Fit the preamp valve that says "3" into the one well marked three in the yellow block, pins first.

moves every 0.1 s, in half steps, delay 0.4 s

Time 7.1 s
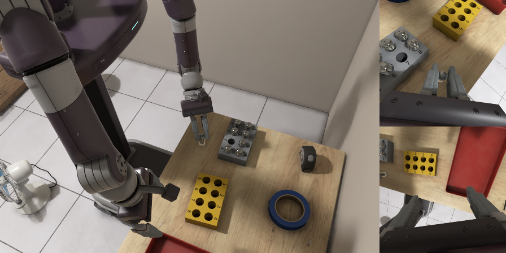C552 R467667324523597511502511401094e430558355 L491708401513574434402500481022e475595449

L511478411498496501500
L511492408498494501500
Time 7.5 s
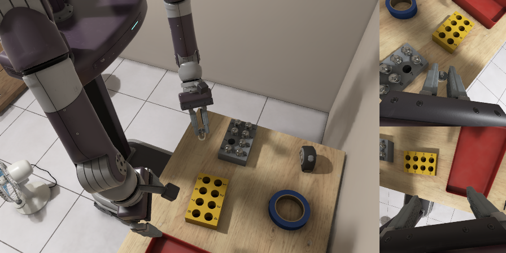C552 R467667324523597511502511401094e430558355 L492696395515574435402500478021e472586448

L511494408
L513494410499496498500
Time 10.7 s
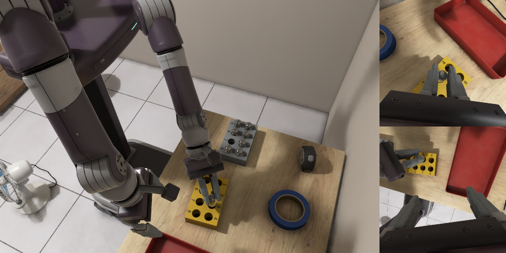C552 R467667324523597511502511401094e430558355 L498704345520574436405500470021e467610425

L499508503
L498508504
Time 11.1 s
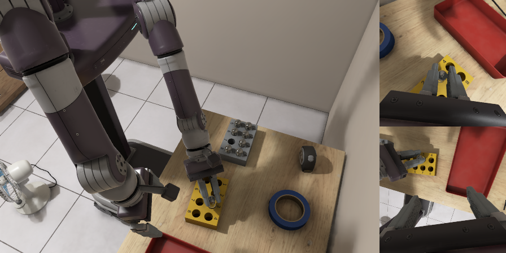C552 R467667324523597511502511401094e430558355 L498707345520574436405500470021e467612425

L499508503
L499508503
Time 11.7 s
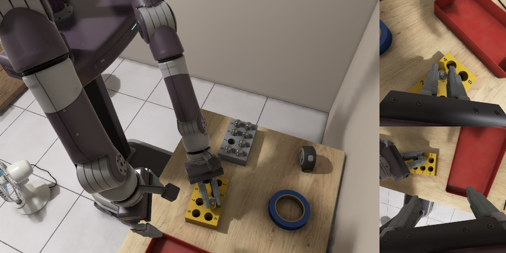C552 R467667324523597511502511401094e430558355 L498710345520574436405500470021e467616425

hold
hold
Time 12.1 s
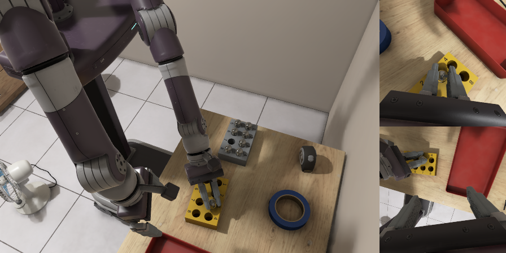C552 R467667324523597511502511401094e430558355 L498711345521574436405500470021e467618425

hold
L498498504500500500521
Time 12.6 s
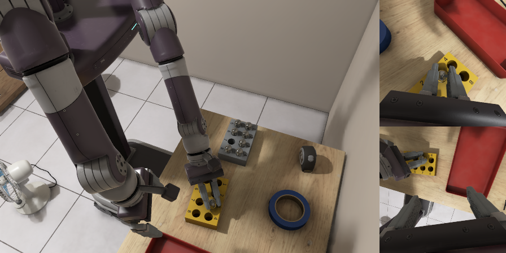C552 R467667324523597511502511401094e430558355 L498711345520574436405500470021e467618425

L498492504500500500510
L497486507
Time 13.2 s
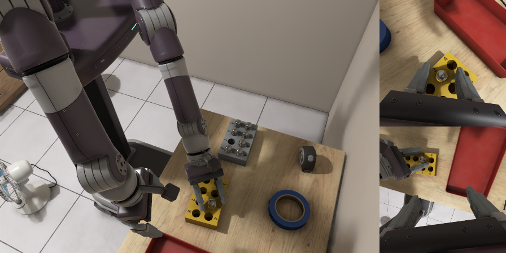C552 R467667324523597511502511401094e430558355 L498711345520574436405500470052e467617425

L486448539500500500506
Re500502500 L485442547e483444541
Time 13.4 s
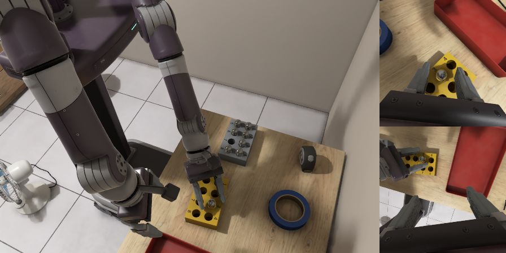C552 R467667324523597511502511401094e430558355 L497709346520574436405500470052e466615426

L482444551500500500504
L483452545
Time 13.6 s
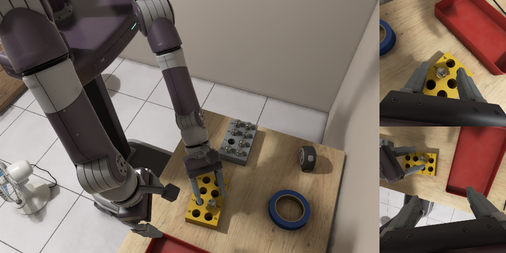C552 R467667324523597511502511401094e430558355 L496704349520574436405500470059e465609430

L487464536
L491474524
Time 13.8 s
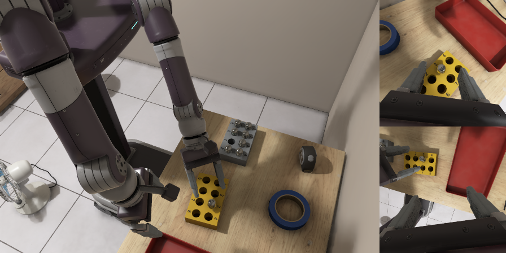C552 R467667324523597511502511401094e430558355 L495700352521574436405500470065e464605432

L493486516
hold
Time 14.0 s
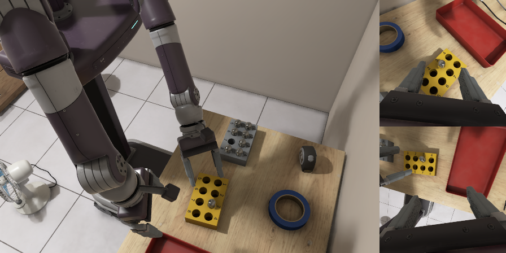C552 R467667324523597511502511401094e430558355 L494693357521574436405500470069e462600438

L498498504
hold
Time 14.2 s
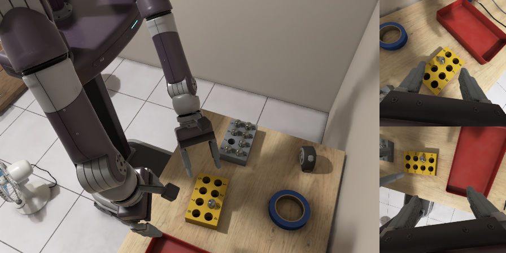C552 R467667324523597511502511401094e430558355 L492689361521574436405501470069e461595441

hold
hold
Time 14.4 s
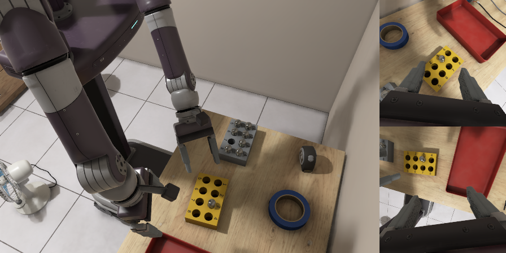C552 R467667324523597511502511401094e430558355 L492688362521574436405500470069e460593442

hold
hold
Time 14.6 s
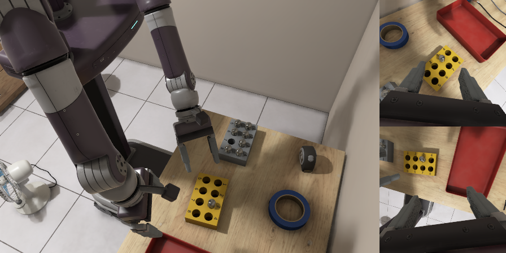C552 R467667324523597511502511401094e430558355 L492688363521574436405500470069e460593442

hold
hold
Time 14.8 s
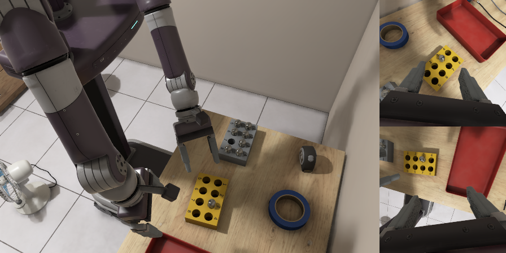C552 R467667324523597511502511401094e430558355 L492688363521574436405500470069e460593442

hold
hold
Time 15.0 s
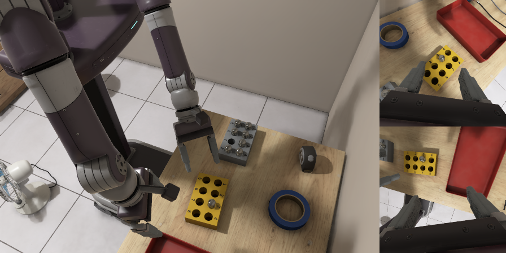C552 R467667324523597511502511401094e430558355 L492688363521574436405500470069e460593442

hold
hold
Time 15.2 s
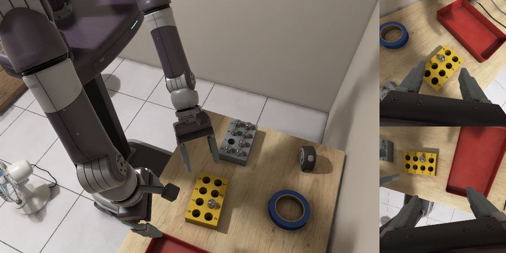C552 R467667324523597511502511401094e430558355 L492688363521574436405500470069e460593442

done
